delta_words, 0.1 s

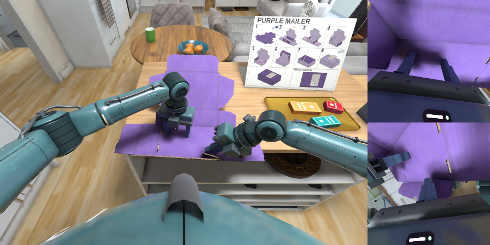R 81 469 294, -60 78 16, 76 62 -20, 0. L -23 492 387, 0 100 1, 98 0 -22, 65. Base. Head 0 49. Camera 1367, 0 75 66, 100 0 0

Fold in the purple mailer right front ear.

R right 1 down 2 tipaway 0 open 1 L left 2 down 10 near 2 tipleft 1 open 1 B500500500 E501500
